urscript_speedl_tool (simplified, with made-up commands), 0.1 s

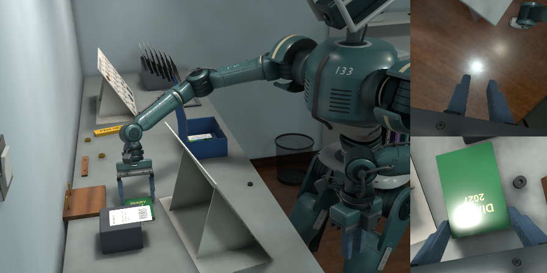R -245 766 1282, 7 92 -38, -98 -1 -20, 84. L 296 646 833, 1 100 1, 85 -1 53, 26. Base. Camera 786, -2 40 92, 100 4 0

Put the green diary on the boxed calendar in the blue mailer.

right: speedl(in_tool([0.020, 0.000, -0.046, 0.00, 0.00, 0.00]), a=5)
right: rq_move(82)
left: speedl(in_tool([0.000, 0.000, 0.000, 0.00, 0.00, 0.00]), a=5)
left: rq_move(195)
set_base([0.000, 0.000, 0.00])
